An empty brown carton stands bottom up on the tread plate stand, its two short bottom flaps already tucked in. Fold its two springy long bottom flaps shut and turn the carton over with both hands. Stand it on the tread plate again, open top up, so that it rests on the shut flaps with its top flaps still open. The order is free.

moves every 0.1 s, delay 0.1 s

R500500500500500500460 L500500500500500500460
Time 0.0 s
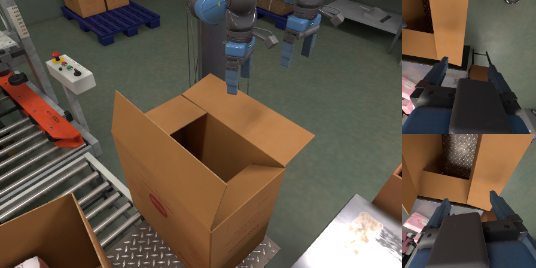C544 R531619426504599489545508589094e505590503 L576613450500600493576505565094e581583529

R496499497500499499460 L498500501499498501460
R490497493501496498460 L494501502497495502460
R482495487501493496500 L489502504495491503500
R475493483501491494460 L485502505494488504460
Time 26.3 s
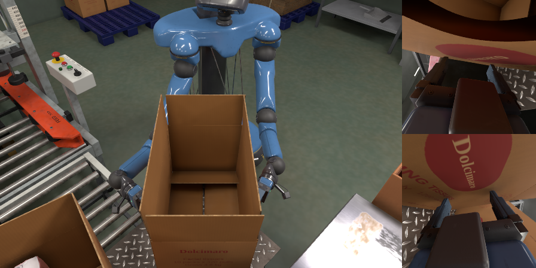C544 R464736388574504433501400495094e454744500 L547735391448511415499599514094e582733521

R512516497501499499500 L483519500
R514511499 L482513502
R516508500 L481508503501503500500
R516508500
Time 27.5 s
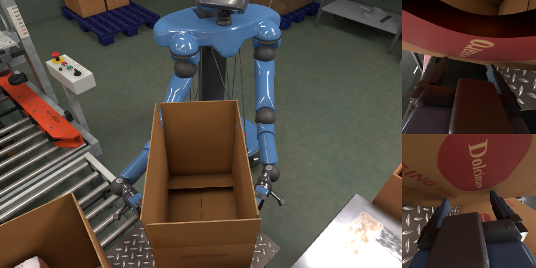C544 R463745387572504431500400494094e454745500 L546745390450512414500599514094e581732520

R483490510500501500500 L516489514500499500500
R474485517500503500500 L526484521500496500500
R472482523500505500500 L528480527500494499500
R473481526500506500500 L525478531500492499500
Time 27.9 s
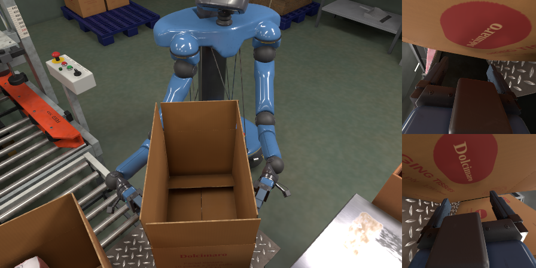C544 R455741393570505429500400494094e451747503 L553740398454513412500599514094e583743527

R476480527500506501500 L523477533500491499500
R482483523500506501500 L518480529499492500500
R489488518500504500500 L512485521499494500500
R494494510500502500500 L506492511
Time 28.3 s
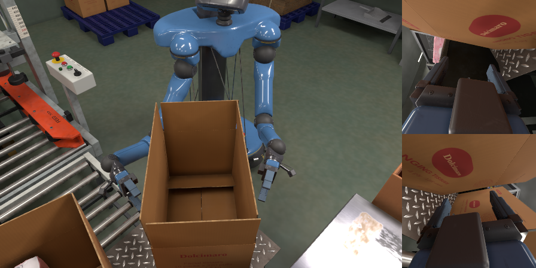C544 R445733404563505423501400494094e449754512 L563731411465513407499599514094e585756538

L501497504
L500499501500500500500
hold
R501499500
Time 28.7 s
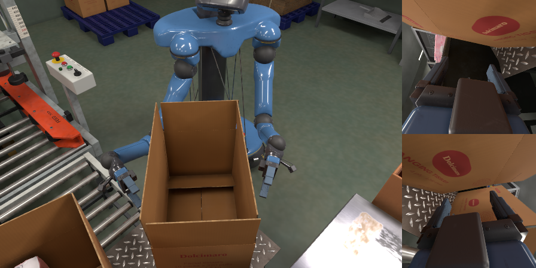C544 R444732405562506422501400493094e449756514 L564730413466513407499599514094e585757539

hold
hold
hold
hold
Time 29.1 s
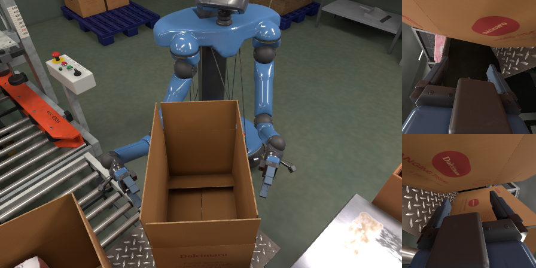C544 R445732405562505422501400494094e449756514 L564730413466513407499599514094e585757539

hold
hold
hold
hold
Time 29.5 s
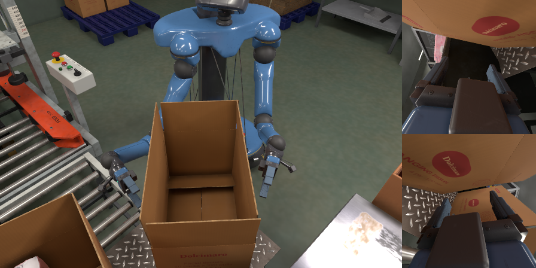C544 R445732405562505422501400494094e449756514 L563730413466513407499599514094e585757539

done
